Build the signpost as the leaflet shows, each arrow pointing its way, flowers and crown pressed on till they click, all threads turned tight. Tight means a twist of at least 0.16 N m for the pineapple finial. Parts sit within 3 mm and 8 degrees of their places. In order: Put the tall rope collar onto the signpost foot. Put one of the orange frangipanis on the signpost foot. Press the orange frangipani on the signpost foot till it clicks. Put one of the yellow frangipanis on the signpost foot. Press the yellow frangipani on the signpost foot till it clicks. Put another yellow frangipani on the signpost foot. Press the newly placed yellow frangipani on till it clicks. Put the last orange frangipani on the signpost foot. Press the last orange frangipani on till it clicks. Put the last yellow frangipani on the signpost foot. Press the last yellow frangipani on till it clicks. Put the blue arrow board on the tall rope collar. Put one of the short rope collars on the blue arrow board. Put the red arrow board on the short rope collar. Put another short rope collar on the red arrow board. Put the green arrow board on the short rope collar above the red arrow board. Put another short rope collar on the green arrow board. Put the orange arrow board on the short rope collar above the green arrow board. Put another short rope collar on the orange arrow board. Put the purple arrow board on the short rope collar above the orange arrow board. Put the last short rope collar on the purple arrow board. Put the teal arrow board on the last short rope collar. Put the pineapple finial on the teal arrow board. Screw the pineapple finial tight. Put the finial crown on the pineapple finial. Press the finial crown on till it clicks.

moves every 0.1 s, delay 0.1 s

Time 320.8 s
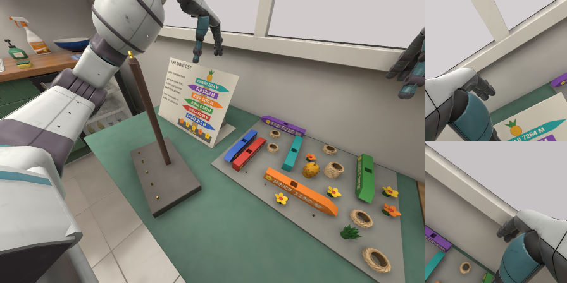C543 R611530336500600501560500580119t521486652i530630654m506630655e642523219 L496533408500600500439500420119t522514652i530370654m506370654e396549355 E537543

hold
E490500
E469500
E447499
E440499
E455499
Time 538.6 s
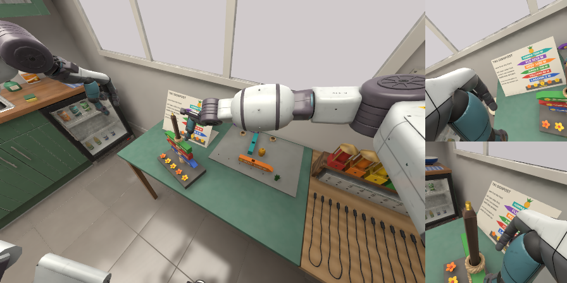C546 R469620385455589496493501600034t522521653i521595655m509555583e600543318 L395576374500600500489500401026t522474653i522410655m509446592e327539254 E512546

R547521495500507501500m500499506e536516479 L480499496500496500500
R548522496500507501500m500499504e534517478 L491500498
R548522496500508501500e533516476
R548523495500508500500e531516475 L500500500
R547522495500507500500e530515474
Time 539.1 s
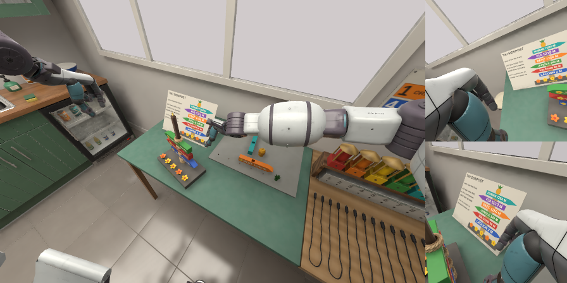C546 R498632382453588503508501600035t521520653i521596655m509554592e623553303 L385576372500600500495500400026t522474653i522410655m509446592e326540247 E512546

R547523494500507501500m500500501e529515473
R547523495500508501500e527515473
R547522496500508500500e525514472
R547522496500507500500e524513471
R548522495501508501500e523512471
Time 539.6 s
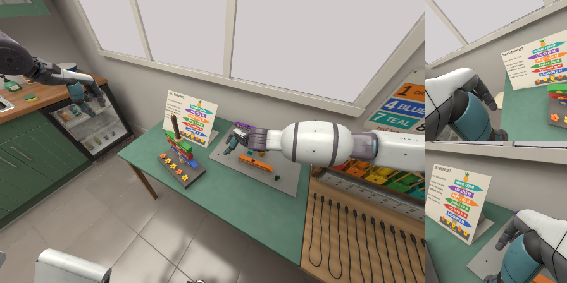C546 R521643380453588509521501598035t521520653i521596655m509554593e635560291 L385576372500600500495500400026t522474653i522410655m509446592e326540247 E512546

R548523494501508501500
R547521495500508500500
R547521496500508500500e517509472
R547522495501507500500e516508473
R547523495501507500500e515509473
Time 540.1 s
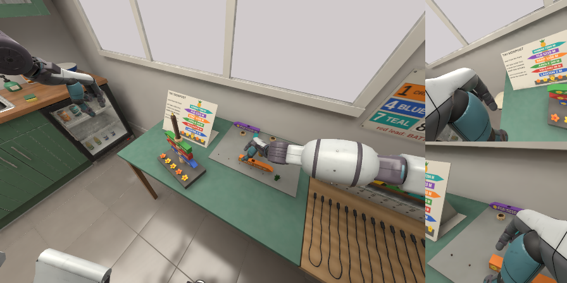C546 R547655378454587517535501594035t521520653i521596655m509554593e646566275 L385576372500600500495500400026t522474653i522410655m509446592e326540247 E512546

R545522495500508501500e513509475
R541518496500507501500e510507478
R530515496500505500500e507506484
R520510498501503500500e504504490
R509505499e502502495
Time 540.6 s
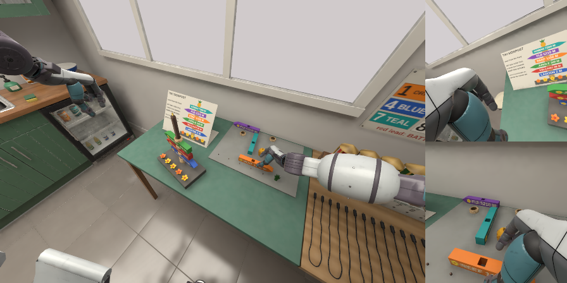C546 R570665376455587523546500589035t521520653i521596655m509554593e652570262 L385576372500600500495500400026t522474653i522410655m509446592e326540247 E512546

R503501500500501500500e500501498
hold
hold
R494502503t500502500i500497500
R489504507t500505500i501494500
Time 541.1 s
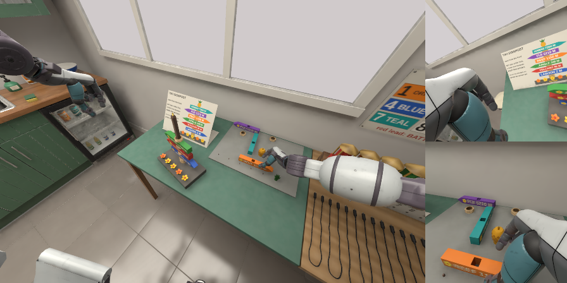C546 R573667376456586524548500588035t521520653i521596655m509554593e653571261 L385576372500600500495500400026t522474653i522410655m509446592e326540247 E512546

R484510510
R482515510500501499500t500504500
R487517507i500496499
R494513504t501506500i501493499m500500498e493508507
R498508501t500501500i500501500m499500500e497503503
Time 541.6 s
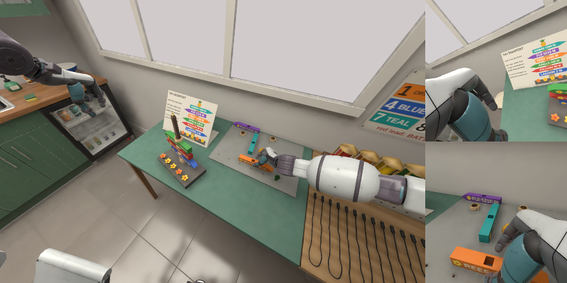C546 R565672380456587524548500588027t521525653i522589655m509554593e648576267 L385576372500600500495500400026t522474653i522410655m509446592e326540247 E512546

Ri500503500e499501501
Rm500500501
hold
R500500500t500502500i500499500
R500501499t500505500i500497500
Rt500505500
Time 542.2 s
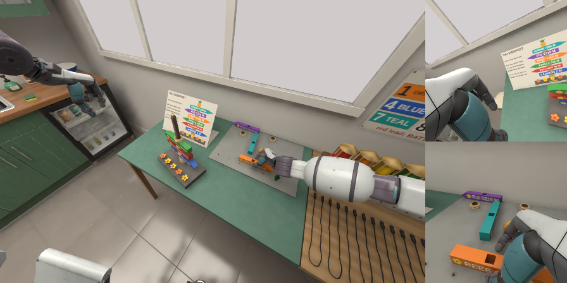C546 R565674380456587524548500588025t522527653i522589654m509554593e647577268 L385576372500600500495500400026t522474653i522410655m509446592e326540247 E512546

R500502499t500505500i500497500
R500502499t500504500i500497500
R500502500i500497500
R500502500t499503500i500497500
Rt499504500i500497500
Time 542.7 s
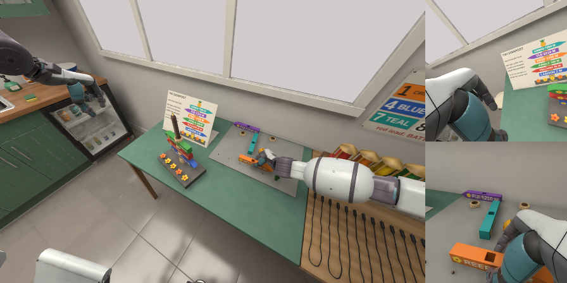C546 R565675380456587524548500588016t522533653i523585654m509554593e647578268 L385576372500600500495500400026t522474653i522410655m509446592e326540247 E512546

Rt500504500i500501500
Rt500504500
Rt501504499i501495499
Rt501514496i502484497m500500497
Rt503524491i504474492m500499496
Rt503527490i504473491
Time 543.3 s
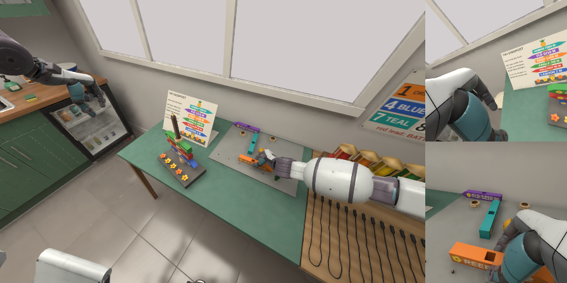C546 R565676380456587524548500588011t521538653i523583654m509554591e647578268 L385576372500600500495500400026t522474653i522410655m509446592e326540247 E512546

Rt503527490i505473491m500500496
Rm500500496
Rm500500496
Rm500500496
hold
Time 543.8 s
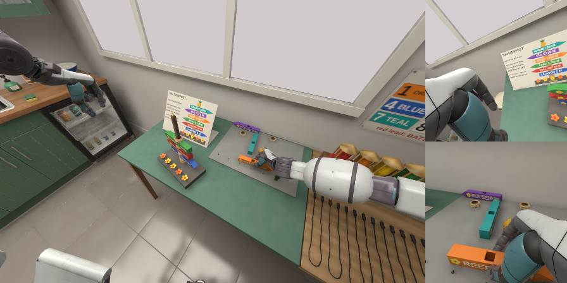C546 R565676380456587524548500588009t521539652i525583655m509554585e647578268 L385576372500600500495500400026t522474653i522410655m509446592e326540247 E512546

Rt504526491m500500496
R500498500
R500492500m500501497
R500483500
R498470500500501500500e506482500
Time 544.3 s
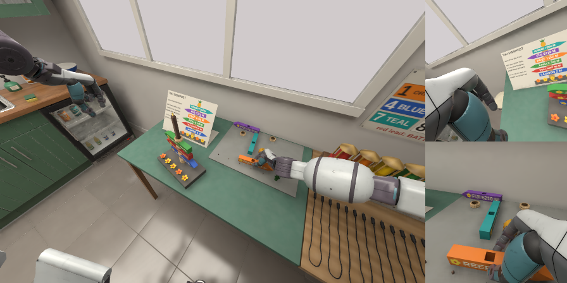C546 R565674380457587524548500588009t521539652i525583655m509555580e648577267 L385576372500600500495500400026t522474653i522410655m509446592e326540247 E512546

R495459500e507477501
R490453500500501500500e506476502
R485451499500502500500e503477505
R481450499499503500500t505526491m500501499e501478508
R480450499499502500500e500479509
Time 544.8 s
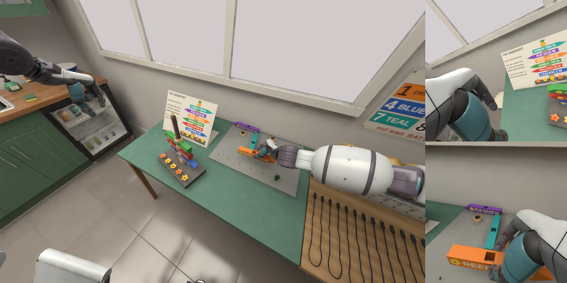C546 R561653380457586526551499586009t521539652i525583655m509555579e650567268 L385576372500600500495500400026t522474653i522410655m509446592e326540247 E512546

R480451499500502500500e498479510
R481450500500502500500e497477511
R480450500499502500500e495478512
R479451499499503500500e494479514
R477452499500503500500t506526491e491478517
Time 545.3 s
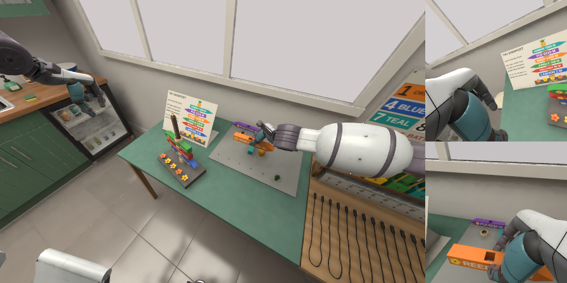C546 R550626379458586528555500584010t521539652i525583655m509556579e649556273 L385576372500600500495500400026t522474653i522410655m509446592e326540247 E512546

R473455499500503500500e488479520
R470455500500503500500e484479523
R466458499499503500500e481480526
R463462498499503500500e477481529
R460465498500503499500e473482532
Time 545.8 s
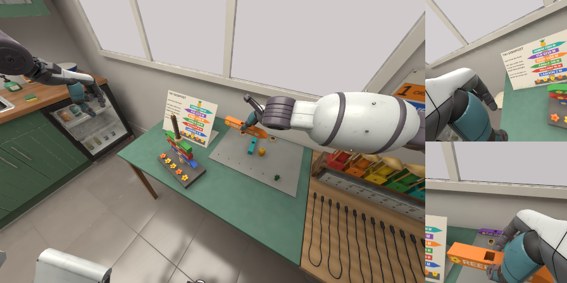C546 R535601378459586530560500580010t523539653i525583655m509556579e642545284 L385576372500600500495500400026t522474653i522410655m509446592e326540247 E512546

R457469498500503499500e468483534
R454473498500503500500e464484534
R452476499500503500500e460485534
R451481498500503500500e456488534
R449485497500503500500e453490533
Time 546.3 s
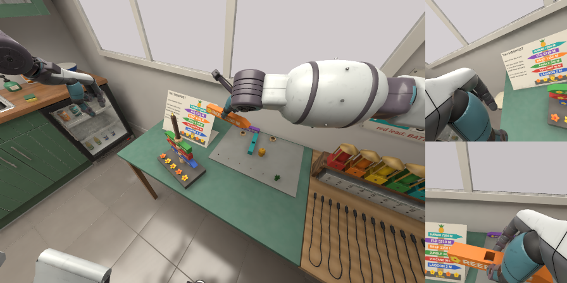C546 R509584377462586532565500576010t523539653i525583655m509556579e620535306 L385576372500600500495500400026t522474653i522410655m509446592e326540247 E512546

R448487497500503499500e451491531
R448489498500503499500e449492528
R449492498500503500500e448494525
R451492497500503500500e450494522 L500500500
R455492497500502500500e454495518
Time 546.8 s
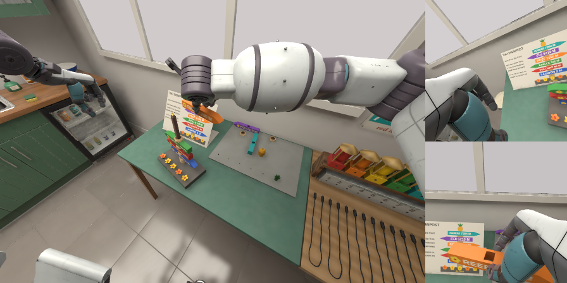C546 R484579376464587534569500573010t523539653i525583655m509556579e598531318 L385576372500600500495500400026t522474653i522410655m509446592e326540247 E512546

R466493498501502500500e465496512
R479495499e477497506
R491498499e489499502
Re497500501
hold
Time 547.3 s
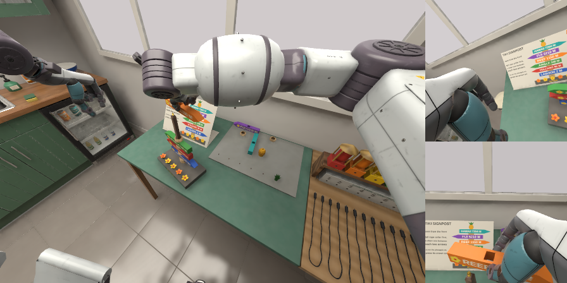C546 R468576375465587536571499570010t523539653i525583655m509556579e581529324 L386576372500600500495500400026t522474653i522410655m509446592e326540247 E512546

hold
hold
R499500500
R499500500
R499500500
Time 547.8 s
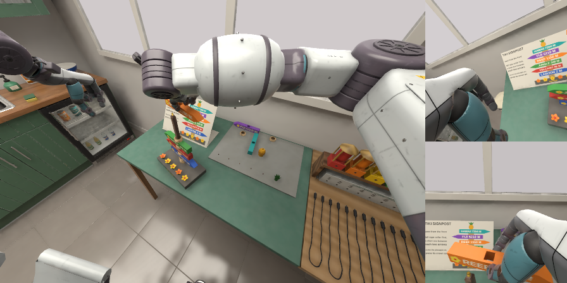C546 R468576375465587536571500570010t523539653i525583655m509556579e581529324 L385576372500600500495500400026t522474653i522410655m509446592e326540247 E512546

hold
hold
hold
R493501502499501500500
R485503506499502499500
R476506509498502498500e471500506
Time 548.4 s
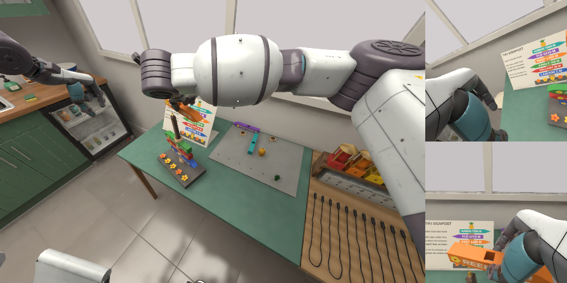C546 R466576376465587535572500570010t523539653i525583655m509556579e576530326 L385576372500600500495500400026t522474653i522410655m509446592e326540247 E512546

R473508511498502497500e467500506
R479512509e474503505
R488517505500501499500t505526491e486508504
R497516502e494509502
R500516500e499509500
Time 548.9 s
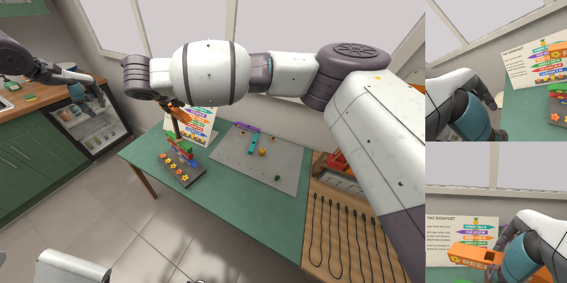C546 R456583380469589534574499568010t523539653i525583654m509556579e566532328 L385576371500600500495500400026t522474653i522410655m509446592e326540247 E512546

R501520499e500511500
R500527499e500515501
R499536500e500520501
R499544500e499524501
R500546500e498525501
